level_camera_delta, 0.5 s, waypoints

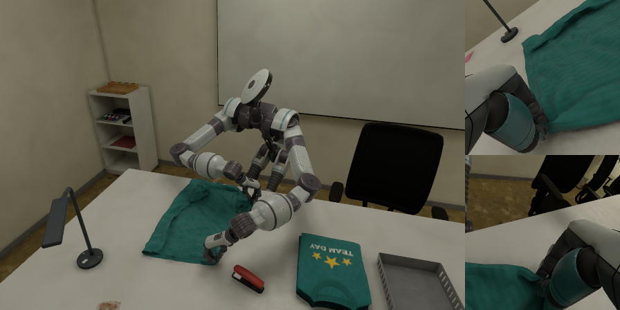R 121 1011 1298, 0 100 0, 97 0 23, 0, tips 21 53 151, 28 69 154, 6 66 152. L -60 1019 876, 0 100 -1, 100 0 -9, 0, tips 20 -52 151, 25 -70 155, 5 -66 152. Base. Camera 1051, 1 49 87, 100 -1 0

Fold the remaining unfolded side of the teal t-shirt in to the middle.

R474431511500516500500t504526488i501479491m500494497 L483462505500501500500t506473488i504523490m501507496 B500500500
